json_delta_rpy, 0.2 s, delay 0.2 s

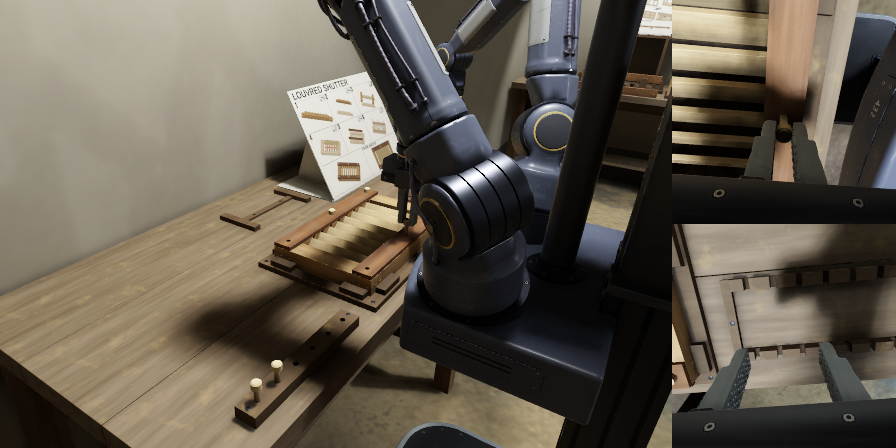R 325 -379 963, 0 0 -100, 0 -100 0, 60. L 261 -58 915, 0 1 -100, -100 0 0, 13. Base. Camera -97 773 1338, 48 -76 -44, -84 -55 2

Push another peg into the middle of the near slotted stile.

{"left": {"position": {"x": -0.3, "y": 0.1, "z": -5.0}, "grip": 0.00}}
